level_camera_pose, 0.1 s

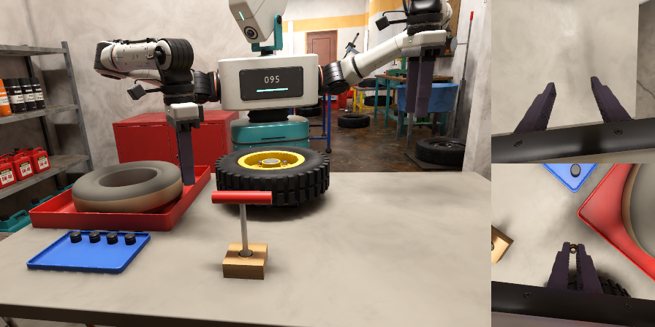R -141 228 665, -1 100 -1, -37 0 93, 12. L 389 119 746, 0 100 0, 16 0 99, 62. Base. Camera 1197, -2 29 96, 100 6 0
R465557416499600499463500593012 L597530437500600500516500599062 B500500500

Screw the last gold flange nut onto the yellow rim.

R471554420500600500425500566008
